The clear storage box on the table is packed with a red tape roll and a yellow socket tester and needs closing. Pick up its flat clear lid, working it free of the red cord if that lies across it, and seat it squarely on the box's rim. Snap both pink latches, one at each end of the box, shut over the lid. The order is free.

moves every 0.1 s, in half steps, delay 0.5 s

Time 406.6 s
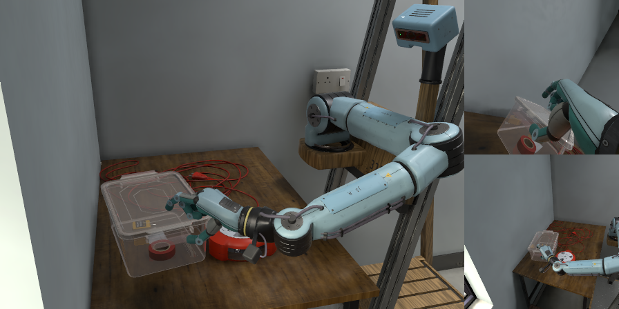C522 R475622452422555529448417519042t515507619i515586620m506543574r490540566l478539560e613590476

R500478504
R504474496
R505470492
R505470494
R504470496
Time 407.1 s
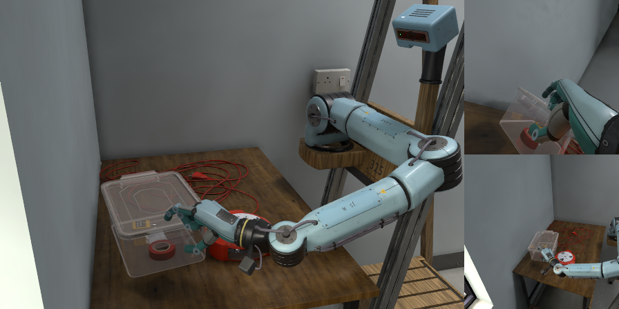C522 R473629457421554529449416519042t515507619i515586620m506543574r490540566l478539560e612596475

R502474500
R500478502
R500480504
R500482496497506494500
R499484490495512486500
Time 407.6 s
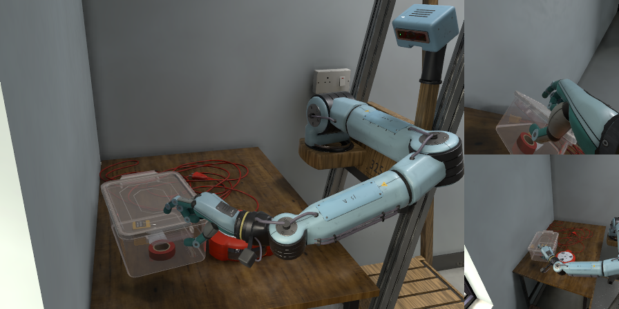C522 R473624456421555529449416519042t515507619i515586620m506543574r490540566l478539560e613592476

R497488484490520477500
R495492484485526471500t500501499i500500499
R491496489483530467500t501504500i501496500m500500499r500500499l500500499
R489502493481532468500t500501498i500499498m500501500r500500499l501500500
R490504499481532470500t500503496i500498497r500501500
